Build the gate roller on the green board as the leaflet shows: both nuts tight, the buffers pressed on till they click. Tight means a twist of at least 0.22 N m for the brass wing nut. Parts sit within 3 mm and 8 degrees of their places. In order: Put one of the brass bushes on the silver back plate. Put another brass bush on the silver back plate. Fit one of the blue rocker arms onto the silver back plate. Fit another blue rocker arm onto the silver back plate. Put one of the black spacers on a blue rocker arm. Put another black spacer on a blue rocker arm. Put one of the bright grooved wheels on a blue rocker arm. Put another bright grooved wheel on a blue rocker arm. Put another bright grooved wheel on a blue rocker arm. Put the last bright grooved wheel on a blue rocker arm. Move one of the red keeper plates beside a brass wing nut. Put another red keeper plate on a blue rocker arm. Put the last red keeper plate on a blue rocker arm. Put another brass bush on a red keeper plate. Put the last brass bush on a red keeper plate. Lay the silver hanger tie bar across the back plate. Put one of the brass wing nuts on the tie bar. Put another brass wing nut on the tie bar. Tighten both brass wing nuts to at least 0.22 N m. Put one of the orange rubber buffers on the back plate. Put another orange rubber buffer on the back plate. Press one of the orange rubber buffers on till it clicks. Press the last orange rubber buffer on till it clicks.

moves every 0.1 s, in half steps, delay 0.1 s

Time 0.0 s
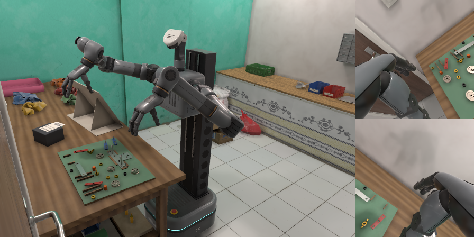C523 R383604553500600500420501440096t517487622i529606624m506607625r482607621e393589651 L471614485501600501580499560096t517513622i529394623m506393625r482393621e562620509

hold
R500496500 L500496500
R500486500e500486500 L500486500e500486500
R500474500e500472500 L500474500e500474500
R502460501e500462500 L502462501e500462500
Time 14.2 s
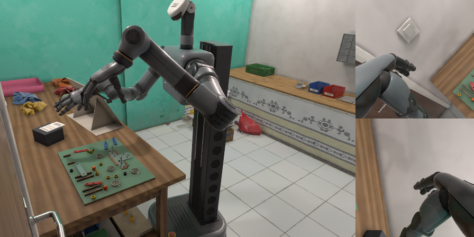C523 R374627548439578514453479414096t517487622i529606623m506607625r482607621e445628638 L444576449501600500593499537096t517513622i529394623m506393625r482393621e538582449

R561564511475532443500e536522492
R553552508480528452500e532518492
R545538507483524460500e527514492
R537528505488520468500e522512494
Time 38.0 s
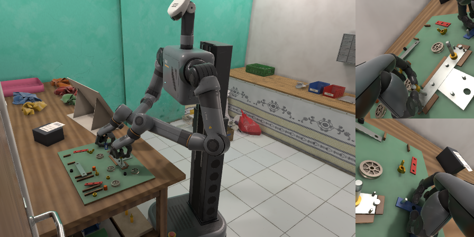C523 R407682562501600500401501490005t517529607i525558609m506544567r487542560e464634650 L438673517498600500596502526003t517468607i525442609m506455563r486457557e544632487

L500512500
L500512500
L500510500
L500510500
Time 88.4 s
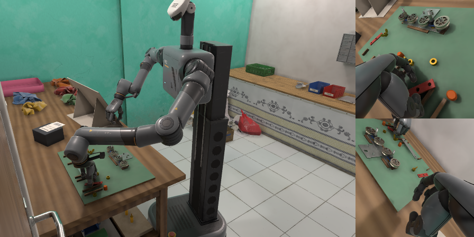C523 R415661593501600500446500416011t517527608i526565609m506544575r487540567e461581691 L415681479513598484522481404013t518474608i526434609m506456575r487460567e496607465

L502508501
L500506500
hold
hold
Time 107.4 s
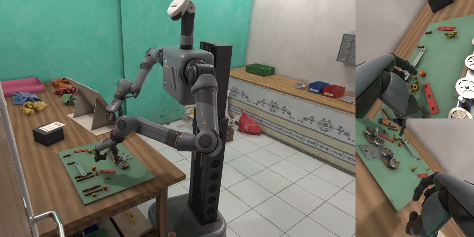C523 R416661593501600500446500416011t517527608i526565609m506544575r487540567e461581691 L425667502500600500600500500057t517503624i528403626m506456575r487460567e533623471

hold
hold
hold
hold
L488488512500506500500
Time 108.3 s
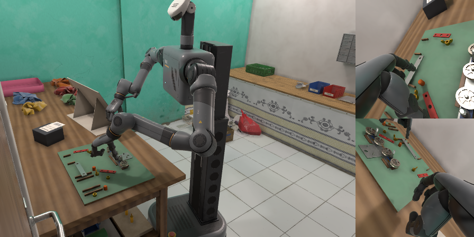C523 R416661593501600500447500416011t517527608i526565609m506544575r487540567e461581691 L420665507500600500600500490070t517512622i529395624m506456575r487460567e526622470

L437514560500540500500t500488501i499515499
L440516559500538500500t500486499i499512494
L440516559502538501500t500486493i499513487
L439516561502538501500t500486485i499511486
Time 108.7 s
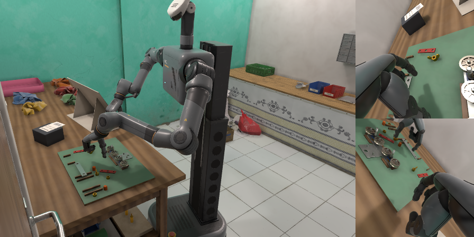C523 R415661593501600500446500416011t517527608i526565609m506544575r487540567e461581691 L406668520501600500593499463049t517500623i527412623m506456575r487460567e508621472

L437516560501538503500t500489487i499510491
L437516560499538502500t500490491i499510496
L440516559500538500500t500490497
L440514559502538501500t500494499i499505500
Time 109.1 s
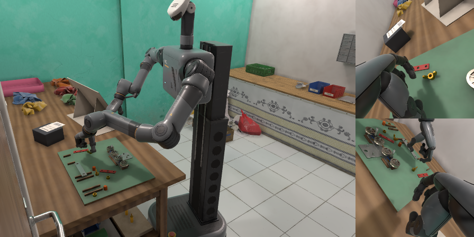C523 R415661593501600500446500416011t517527608i526565609m506544575r487540567e461581691 L392672533501600500578499438026t517484609i526427609m506456575r487460567e490617478

L440516557502536501500t500497500i499504500
L449520548499530502500t500499500
L463522536499522502500t500498500
L480514520502512501500t500497500
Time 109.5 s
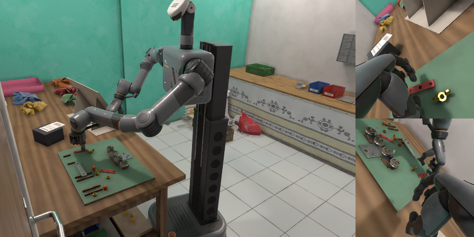C523 R415661593501600500446500416011t517527608i526565609m506544575r487540567e461581691 L380676544501600500560499420016t517478608i526433609m506456575r487460567e473611491

L496504505502504501500t500499499i500502499
Lt501497499i500504499m500500498r500500498
Lt500500499i500500501m500499500r500499500
L500500500t500499501i500498501m500500501r500500501
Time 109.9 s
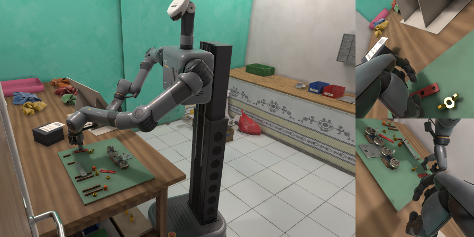C523 R416661593501600500446500416011t517527608i526565609m506544575r487540567e461581691 L377678546500600500555500417013t517475607i526436608m506456575r487460566e470610496

Lm500500501r500500501
hold
hold
hold
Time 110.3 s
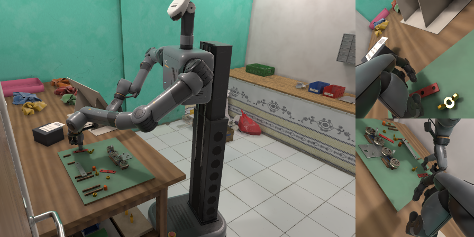C523 R415661593501600500446500416011t517527608i526565609m506544575r487540567e461581691 L377678547500600500555500417013t518474608i526434609m506456575r487460567e470610496

hold
hold
L500508500
L502516501
L502522501
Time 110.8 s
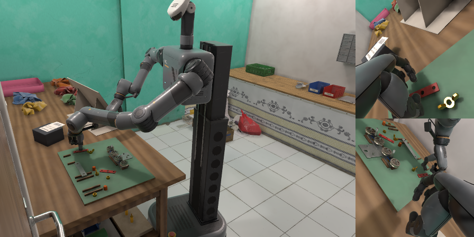C523 R415661593501600500447500416011t517527608i526565609m506544575r487540567e461581691 L377678546500600500555500417013t518474608i526434609m506456575r487460567e470610496

L500522500
L500520500
L500514500
L500508500
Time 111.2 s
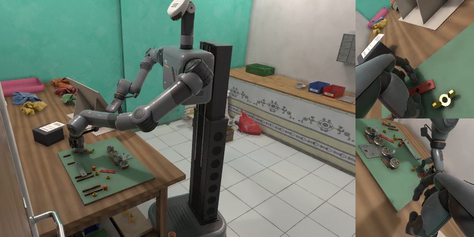C523 R415661593501600500446500416011t517527608i526565609m506544575r487540567e461581691 L377683547500600500555500417013t518474608i526434609m506456575r487460567e469611498

hold
hold
Lt500497500i500503500
Lt500495500i500505500
hold
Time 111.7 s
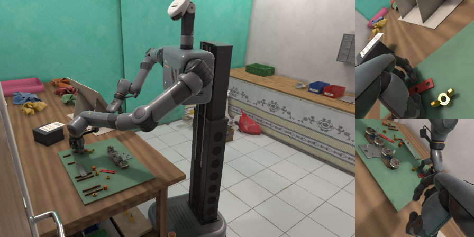C523 R416661593501600500447500416011t517527608i526565609m506544575r487540567e461581691 L377683546500600500555500417012t518474608i526434609m506456575r487460567e469611499

Li500505500
Lt500503500i500505500
Li500505500
Lt500502500i500501500
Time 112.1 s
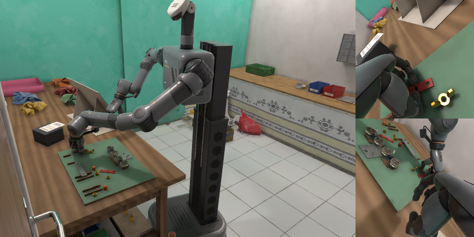C523 R416661593501600500446500416011t517527608i526565609m506544575r487540567e461581691 L377683547500600500555500417006t517470608i525440609m506456575r487460567e469611499

Lt500498499i500502498m500500499r500500499
Lt500495499i500503498m500500497r500500497
hold
Lm500500497r500500497
